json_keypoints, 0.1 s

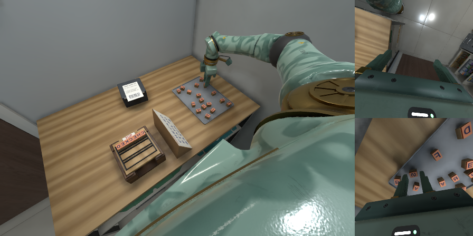R 479 -550 43, 0 0 -100, -80 60 0, 31. L 334 462 348, 0 0 -100, 0 100 0, 110. Base. Head -40 56. Camera 129 -46 559, 43 -36 -83, -65 -76 0
{"right": {"points": [478.6, -549.6, 162.9, 499.1, -564.9, 42.9, 458.5, -534.3, 42.9]}, "left": {"points": [333.9, 461.5, 467.7, 333.9, 526.5, 347.7, 333.9, 396.5, 347.7]}, "base": [0.0, 0.0, 0.000], "head": [-0.701, 0.976]}

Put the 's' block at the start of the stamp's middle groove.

{"right": {"points": [479.9, -549.5, 152.4, 500.4, -564.8, 32.4, 459.8, -534.2, 32.3]}, "left": {"points": [334.1, 461.7, 467.6, 334.0, 526.7, 347.6, 334.1, 396.7, 347.6]}}
